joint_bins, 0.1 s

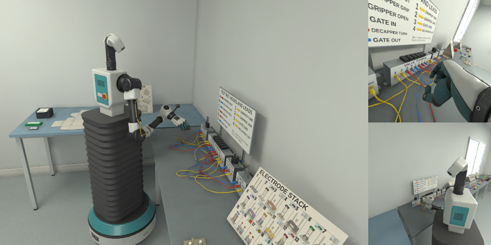R joints -13 13 120 -51 -99 105, 293 -442 155, 31 -45 -84, -31 -88 35, 12, tips 17 28 106, 18 66 108, 7 44 74, -10 40 66, -22 39 59. Torso joints 419. Base. Camera -987 -1387 846, 74 56 -37, 62 -78 4

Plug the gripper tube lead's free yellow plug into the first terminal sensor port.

128 128 129 128 128 128 32 128 128 128 128 128 128 128 128 128 128 128 128 128 128 128 128 128 128 128
